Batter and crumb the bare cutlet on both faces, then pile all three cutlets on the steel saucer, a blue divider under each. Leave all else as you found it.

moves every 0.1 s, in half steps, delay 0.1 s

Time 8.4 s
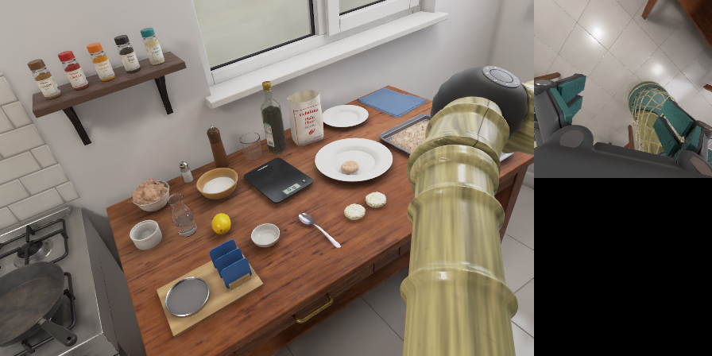C537 R516632255500600500559500581112e567568363

hold
R503500506
R504500518502502502500
R509500537504506501500
R515498559506508503500
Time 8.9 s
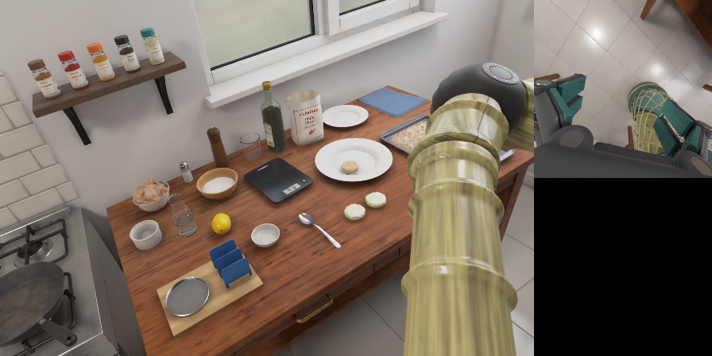C537 R517632257499600502560499580112e567567364

R520498582509512505500
R525498604511516507500
R529500617513516506500
R532500623513516506500
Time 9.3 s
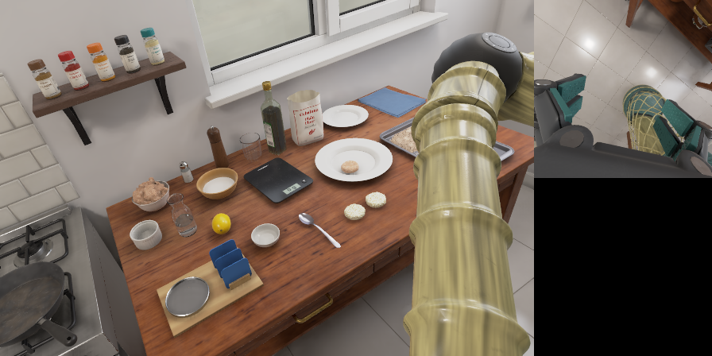C537 R522632277495600509567497574112e572562378

R532498623513518506500
R530498625515518504500
R530498623515518504500
R530498625515518506500
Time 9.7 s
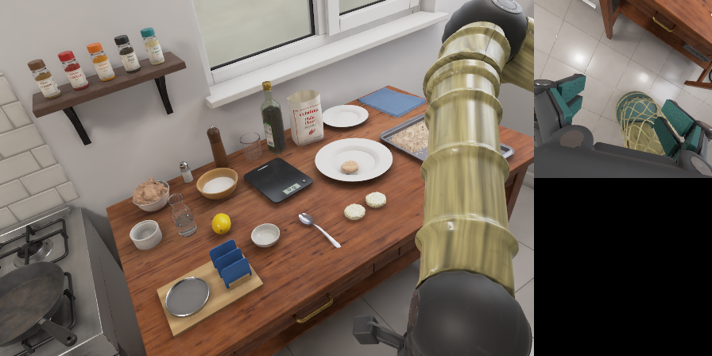C537 R529632304492598519577494564112e582555397

R532498625515518506500
R532500625515518506500
R532498625515518506500
R532498625515518506500
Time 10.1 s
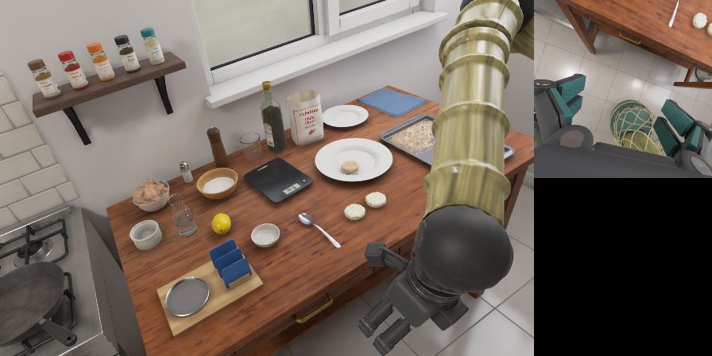C537 R536632331489595530585493553112e595548414

R530498625515518506500
R530500625515518506500
R532498625515518506500e570490560
R532498625515518506500e570494558
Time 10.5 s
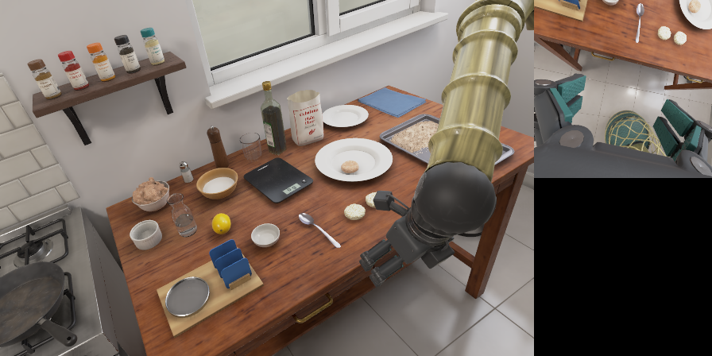C537 R543632358489591540591493540112e611544428

R532498625515518506500e571496553
R530498625515518506500
R532498625515518506500
R532498625515520506500
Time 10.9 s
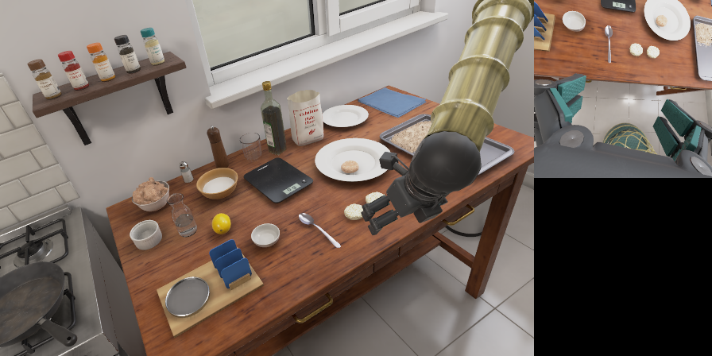C537 R550632385490586550596495527112e627543441

R530498625515520506500e572506543
R529498621515518506500e570510542
R526498608513514506500e561510533
R521498586513512504500e550506526
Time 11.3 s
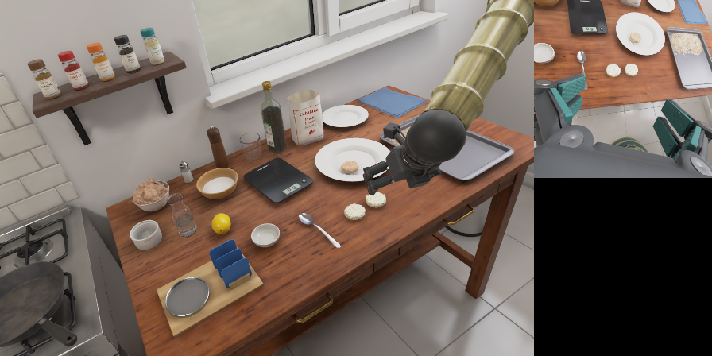C537 R557632412494580559599498514112e644545451

R516498562510510503500
R509498539506506503500
R503498522504504501500
R501498508
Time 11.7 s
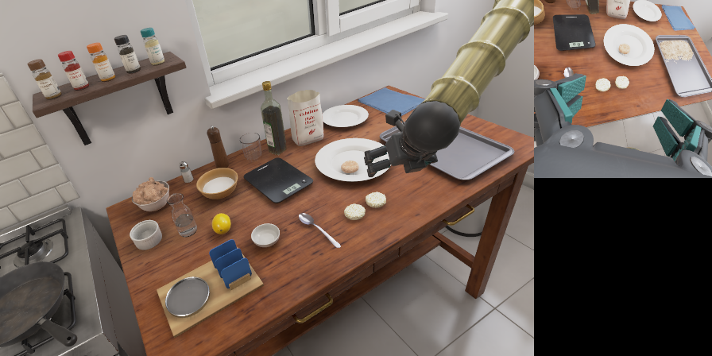C537 R560632424495577564600500508112e652546455

hold
hold
hold
R500496500
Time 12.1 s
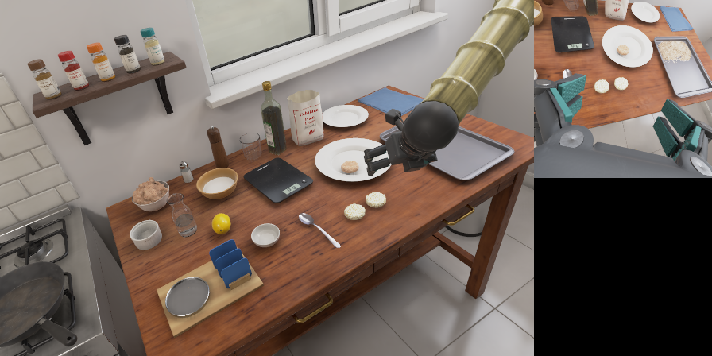C537 R560632425496577564600500507112e652546455

R500488500e502490502
R500476498e500476502
R500464498e500464502
R500456498e502458500
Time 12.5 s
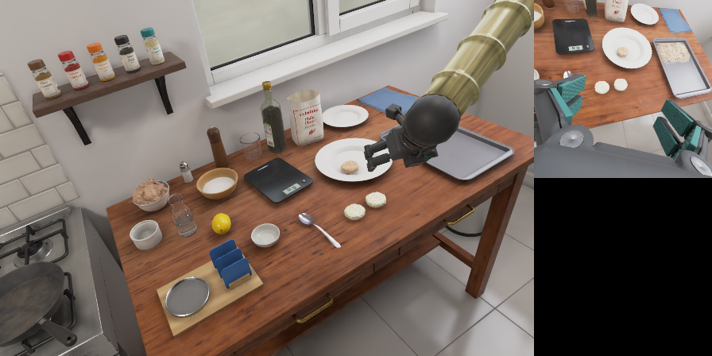C537 R560628425496577564600500507112e653543455

R500450500e504456499
R500452500e504456499
R500456498e502458500
R500462498e500462500
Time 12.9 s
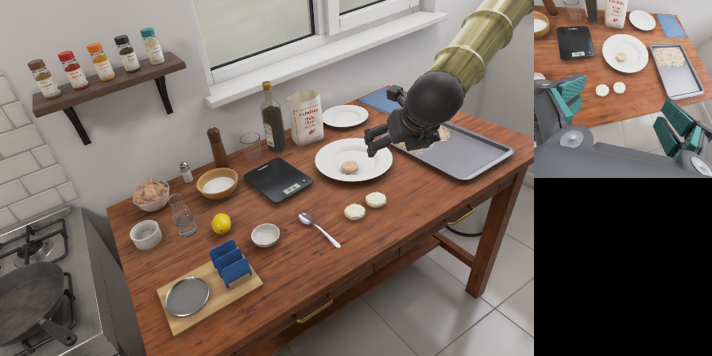C537 R560618425496577564600500507112e653534455

R500462498e500462500
R500464500e500462500
R500464500e500462500
R500460498e500462500
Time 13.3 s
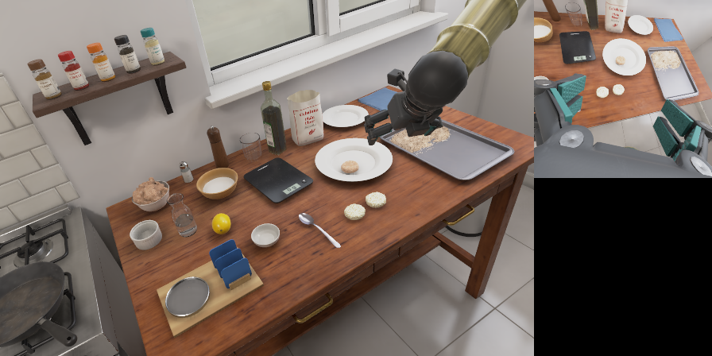C537 R560609425496577564600500507112e653525455

R500462498e500462500
R500462500e500462500
R500462500e500462502
R500458500e500458500
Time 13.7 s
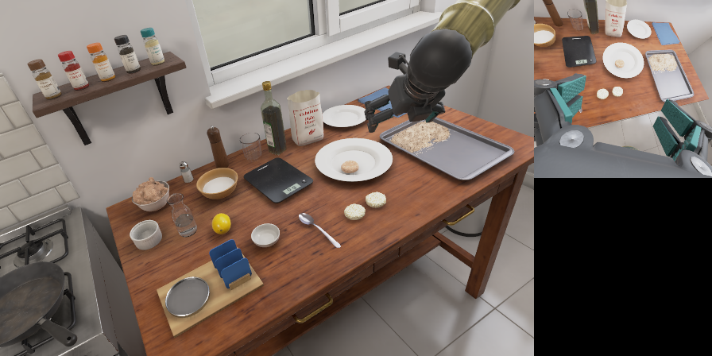C537 R560601425496577564600500507112e653517455

R500458498e500458500
R500460498e500460500
R500462498e500462500
R500464500e500464500
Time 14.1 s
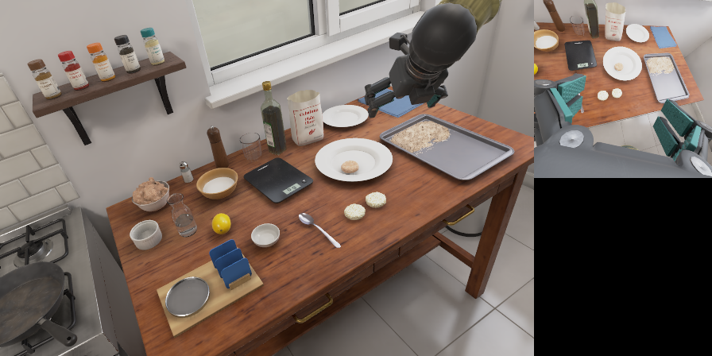C537 R560592425496577564600500507112e653508455

R500472500e498468502
R500482498e496476502
Re496488502
hold
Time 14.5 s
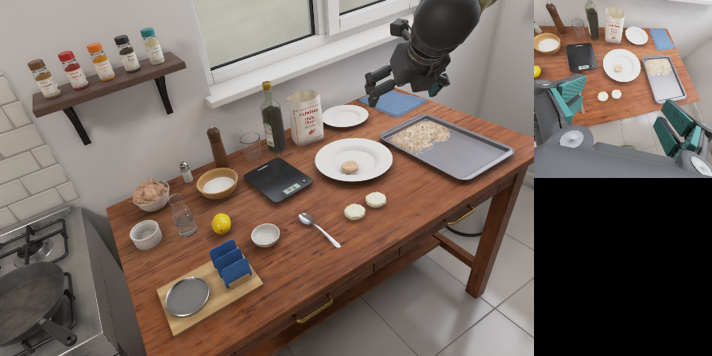C537 R560587424496577564600500507112e653501455

hold
hold
hold
B501500500
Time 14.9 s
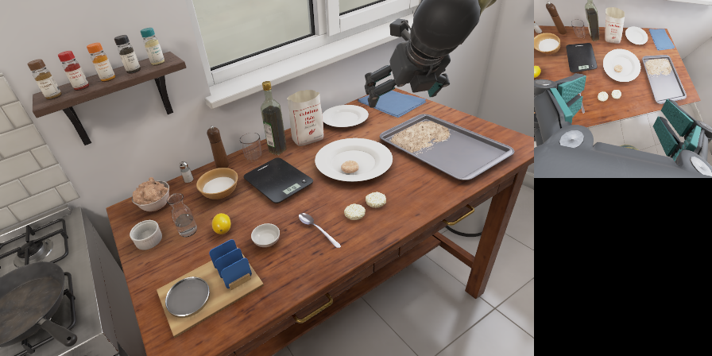C537 R560587425496577564600500507112e652501455

B509500502
B520500506
B532500510
B542500513
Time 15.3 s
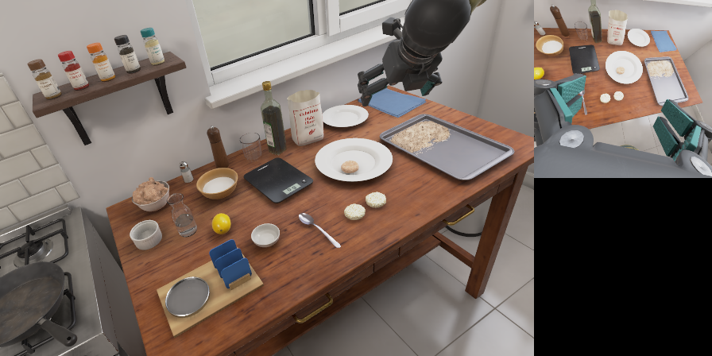C537 R554586426494576564600500508112e648501457

B549501514
B554501516
B556501515
R498500500 B554501515
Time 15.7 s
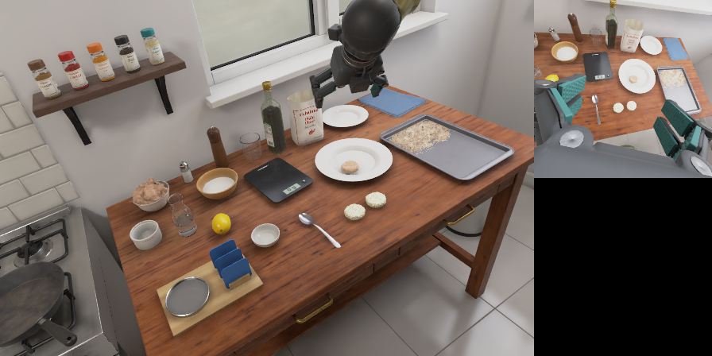C537 R530587434492577564599500513112e624501468

B549501513
B541500511
B531500508
B518500506
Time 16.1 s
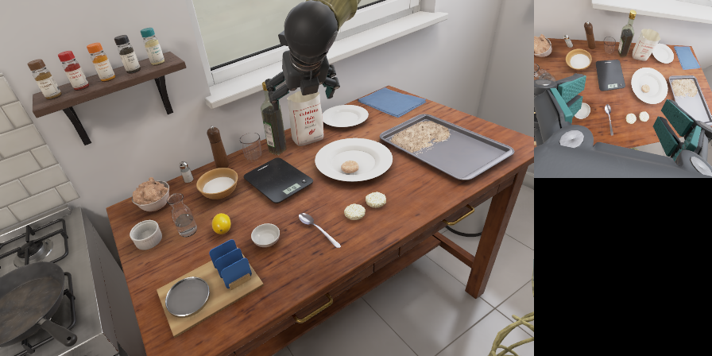C537 R508587440490577563599499516112e599501478

hold
hold
hold
hold
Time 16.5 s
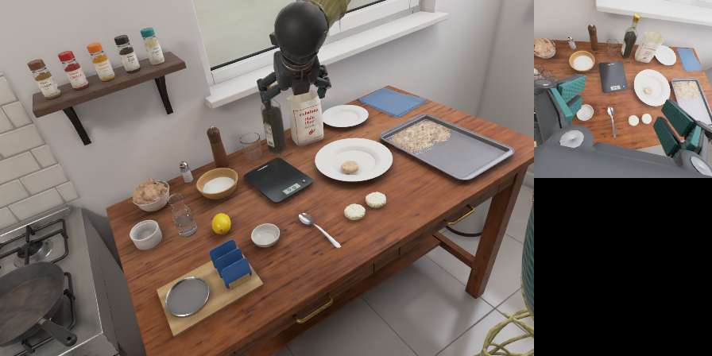C537 R505587440489576563599500517112e594501480

hold
R503508506
R511514511498498500500
R519526522496494499500
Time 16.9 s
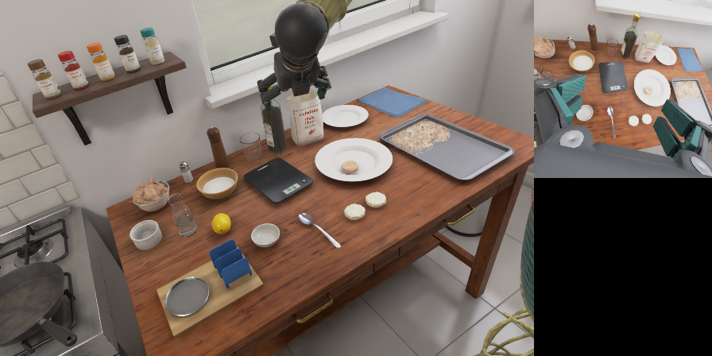C537 R505588441489577563599500517112e594501480

R525542535496490497494
R534560548494488497500
R542570557492486497494
R546576565489486495500e582564556
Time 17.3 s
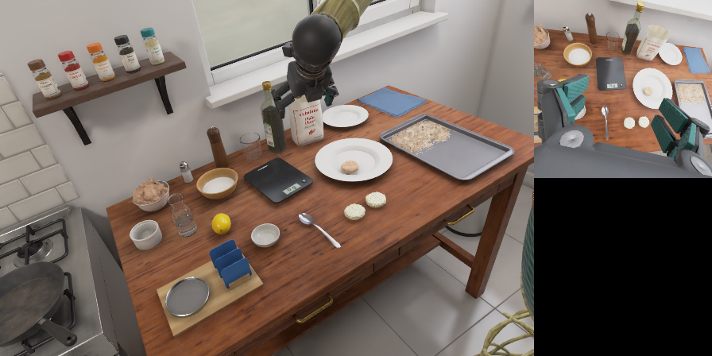C537 R511599450486580559597499525104e602507487

R549580568489484495497e589570553
R549584566489484495500e590568545
R548584564489484495496e592566539
R549580566491484495500e593564533
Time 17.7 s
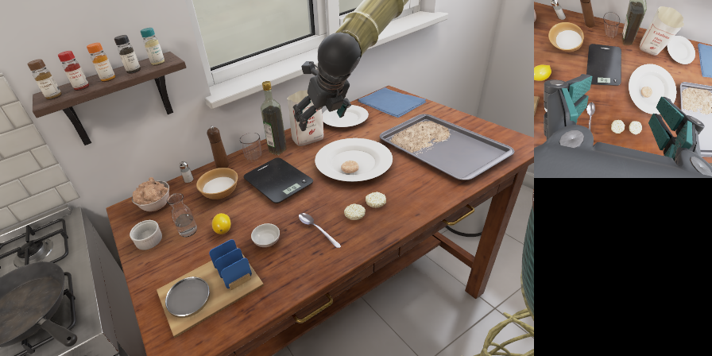C537 R522617465483585550593497536098e621522498

R549580566492484497497
R549582566490484497500
R549580566489484495496
R549580566491486495500
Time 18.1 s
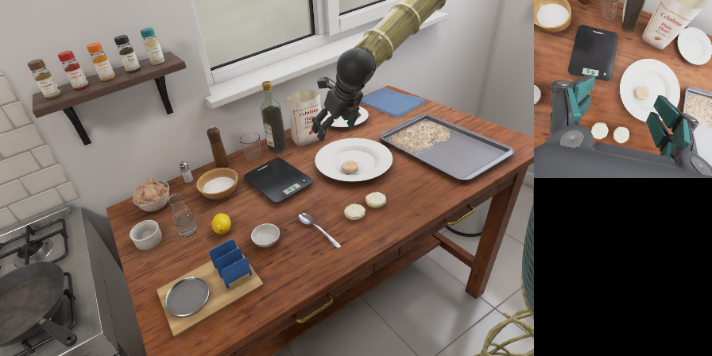C537 R533635479480589541588498548091e641535504

R548580564491486495497e581558506
R546578565490484497500
R544574561490486497500
R537562550494488497500
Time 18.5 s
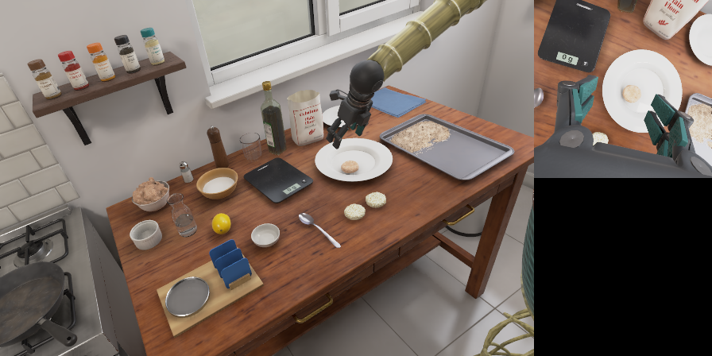C537 R543653494479592532582499558086e658548505

R527548539496490497500
R517530526496494499500
R512516513498496500497
R507506505
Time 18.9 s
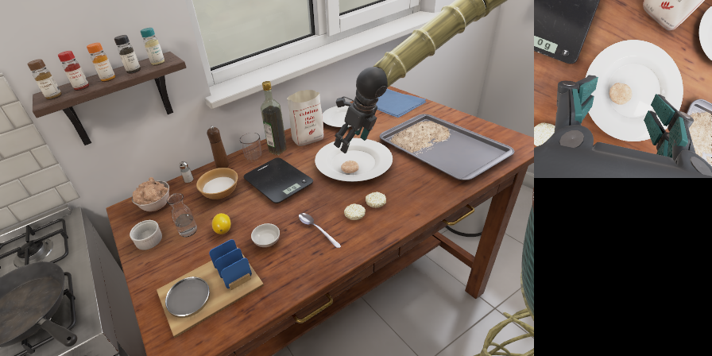C537 R549663502478594526578500563086e666552504

hold
hold
hold
hold
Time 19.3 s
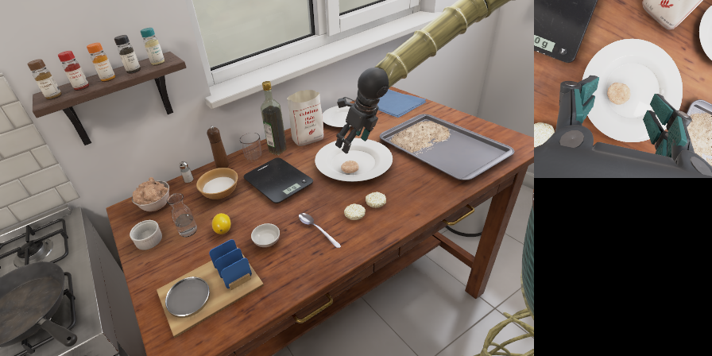C537 R549663502478594526577500563083e667553504

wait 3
R498498498
hold
R498500498
hold
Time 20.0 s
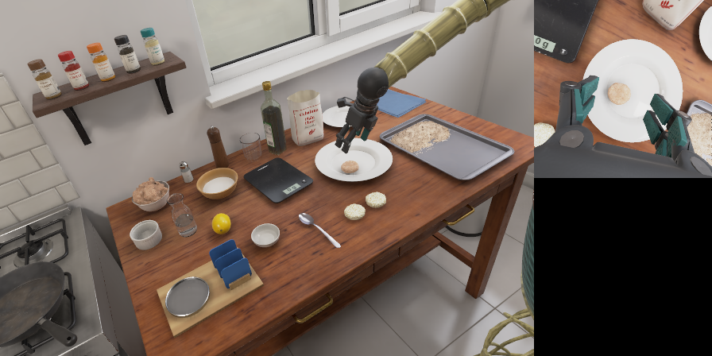C537 R549663502478594526577500563083e667553504

hold
R498512500509504505500
R497528504520506512500
R497542506529508519500
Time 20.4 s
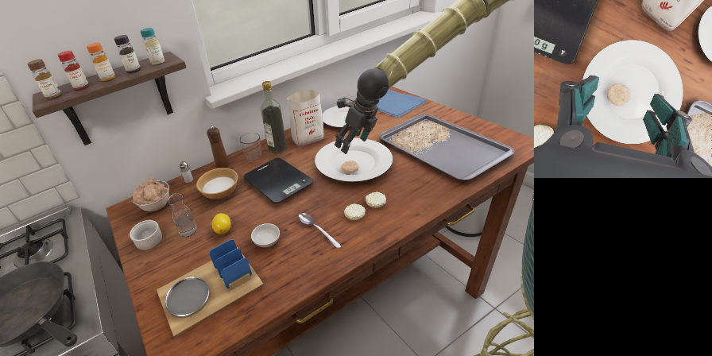C537 R549664502477593529578500562083e666553505

R495550507535510524497
R495554505540510527500e463546509
R495554505544512531493e449554510
R496552502540510529500e439554510
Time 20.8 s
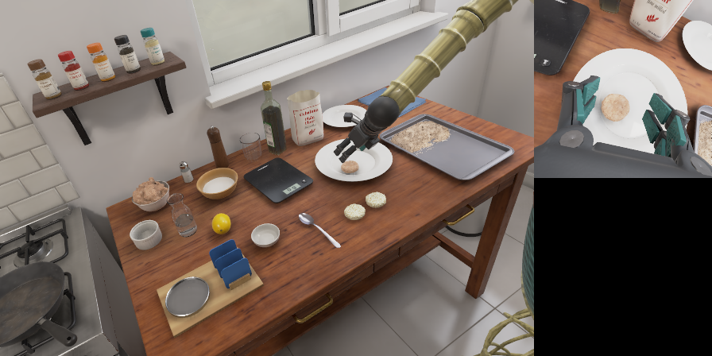C537 R548675504466578552583498556080e659560506

R496546499536508526500
R498534496524506517500
R499522496511502509480
R502512498
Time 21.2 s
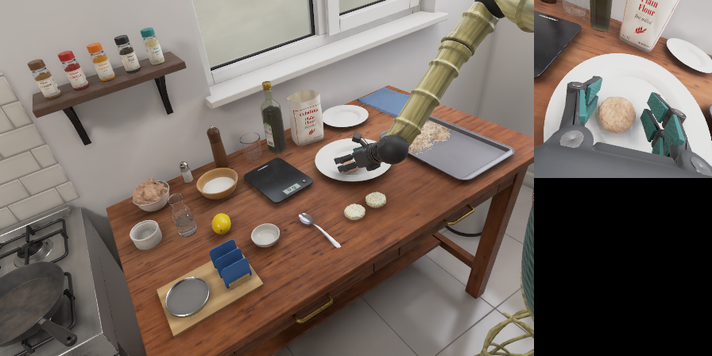C537 R547684505459556572586499550075e647570507

hold
hold
hold
R498496500
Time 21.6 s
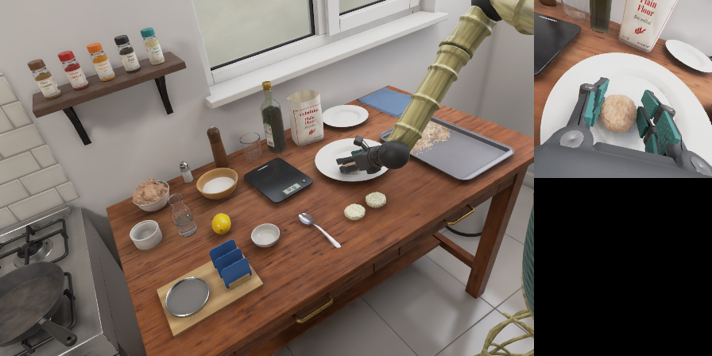C537 R548686505458554573587500550055e646571507

R498484500
R500466500493500495500e530484498
R500452498485500490500
R502448498474500485500
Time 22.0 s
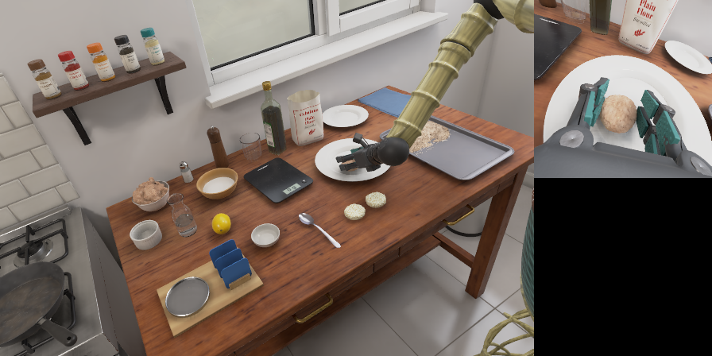C537 R547682505459556572587499550055e649569507

R501450496467500482500
R499458496470500484500
R499470496476500487500
R498482498487500492500
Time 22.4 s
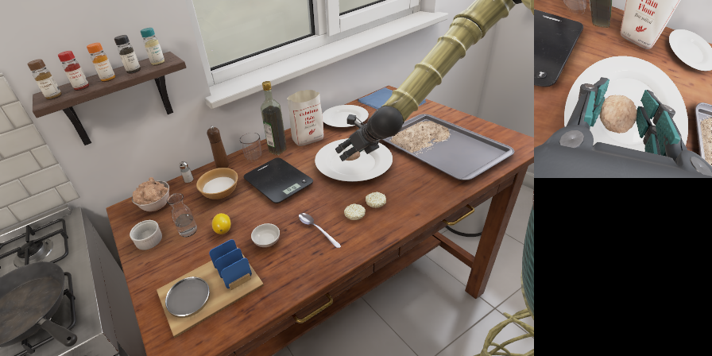C537 R548672504466574558586500550055e659561506

hold
hold
hold
hold
R488498498
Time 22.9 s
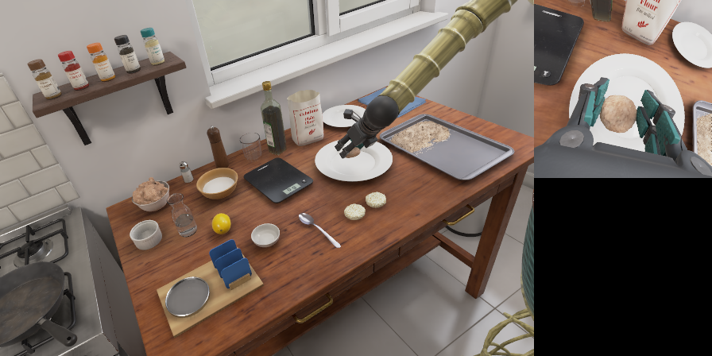C537 R547670504469579553586500550055e660559506

R471498496498500498500
R445496493498498498500e440490506
R422494492498496498500e422486506
R404494490496496497500e398480503
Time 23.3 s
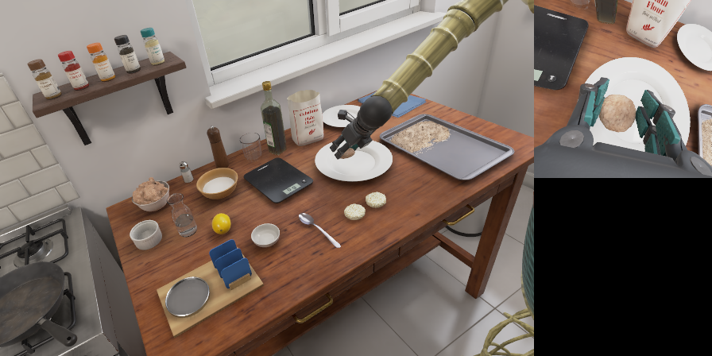C537 R541670504469579552586500551055e653557507

R390492490496496497500e387480498
R381492487496496499500e384484492
R383494487496496499500e383486487
R384496489496494497500e387492482
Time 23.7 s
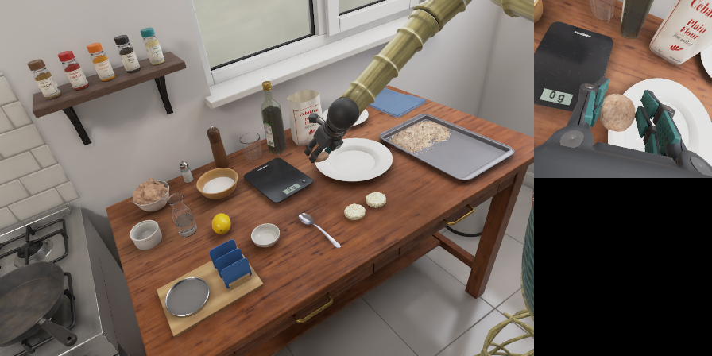C537 R518669502470582549585499553055e629553506

R384498489496494497500
R384498489496496499500
R384498489496496499500e399504470
R385498486496494499500e405510468
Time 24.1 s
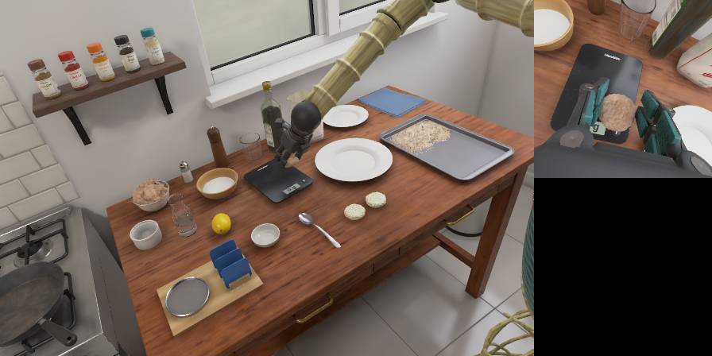C537 R492669500470584545583499556055e604552501

R386498488496494499500e407510463
R386498490498494498500e406516459
R384498489498494498500e408518455
R386500488496496499500e411526453
